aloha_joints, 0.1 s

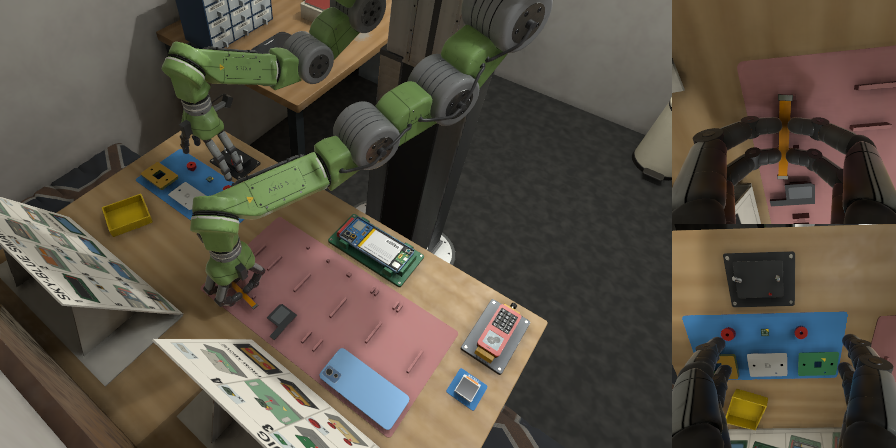R joints 14 -32 81 66 117 152 13, 426 -285 106, 0 0 -100, 0 100 0, 126, tips 18 -74 147, 18 74 147, -18 74 147, -18 -74 147. L joints -22 40 24 23 33 -105 49, 618 -21 19, 0 0 -100, -99 12 0, 5, tips 19 11 130, 18 -10 130, -18 -10 130, -18 10 130. Torso joints 689. Base. Camera 894 444 889, -50 -37 -79, -61 79 1
[-0.385, 0.699, 0.418, 0.405, 0.583, -1.840, 0.847, 0.04, 0.019, 0.011, 0.130, 0.018, -0.010, 0.130, -0.018, -0.010, 0.130, -0.018, 0.010, 0.130, 0.248, -0.560, 1.410, 1.143, 2.039, 2.646, 0.220, 1.00, 0.018, -0.074, 0.147, 0.018, 0.074, 0.147, -0.018, 0.074, 0.147, -0.018, -0.074, 0.147, 0.689, 0.000, 0.000, 0.000]

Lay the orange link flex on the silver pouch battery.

[-0.377, 0.472, 0.608, 0.571, 0.675, -2.024, 0.942, 0.04, 0.019, 0.011, 0.129, 0.018, -0.010, 0.129, -0.018, -0.009, 0.129, -0.018, 0.009, 0.129, 0.248, -0.559, 1.392, 1.156, 2.049, 2.634, 0.230, 1.00, 0.018, -0.074, 0.147, 0.018, 0.074, 0.147, -0.018, 0.074, 0.147, -0.018, -0.074, 0.147, 0.693, 0.000, 0.000, 0.000]
